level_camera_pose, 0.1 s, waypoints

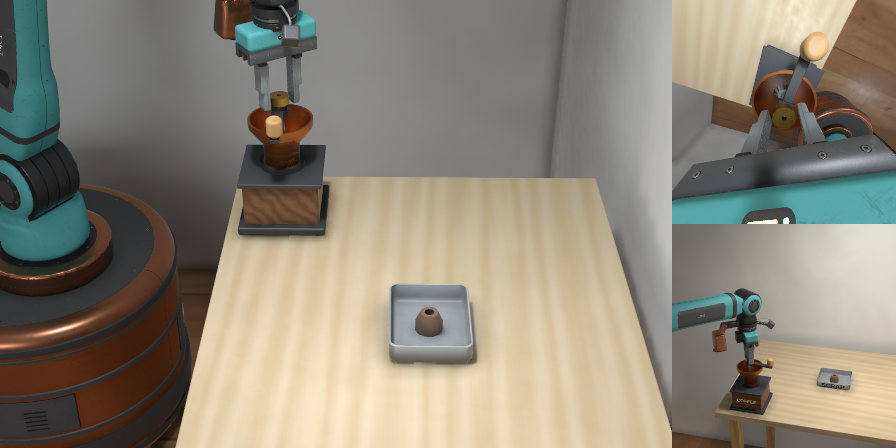R -99 733 1492, 0 100 0, -86 0 -52, 38. Camera 939, -1 54 84, 100 2 0
R475683623500600500414500448038

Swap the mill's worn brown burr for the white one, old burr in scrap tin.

R475683623500600500414500449000
